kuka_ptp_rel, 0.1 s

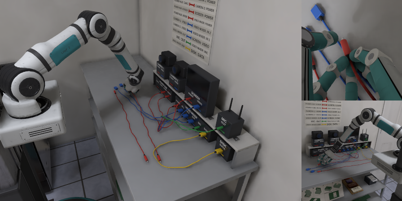R joints -27 61 86 79 36 52, 586 435 33, 4 66 -75, -4 -75 -67, 28, tips 0 -44 147, 8 -3 147, 7 10 148, -6 8 147, -11 -4 147. Torso joints 790. Base. Camera 206 -791 755, 34 78 -53, 92 -40 0

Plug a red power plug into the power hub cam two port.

PTP_REL {A1 -0.07, A2 -2.37, A3 2.82, A4 2.72, A5 -1.53, A6 -0.46}
GRIP(13.3)
SET_index({index_x -1.8, index_y 0.9, index_z -1.0})
SET_little({little_x 2.8, little_y 1.6, little_z -1.6})
